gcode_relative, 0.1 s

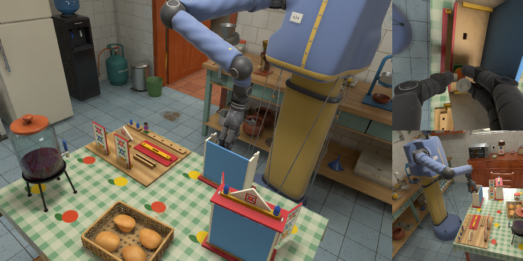R 618 37 182, 19 5 -98, 95 25 20, 12, tips 0 -18 176, 15 16 178, -15 17 178. Base. Camera 1374 648 880, -56 -62 -55, -76 65 6

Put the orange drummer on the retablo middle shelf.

G91 G1 X0.8 Y0.3 Z-0.4 A-0.1 B-0.2 C-0.2 S0.0
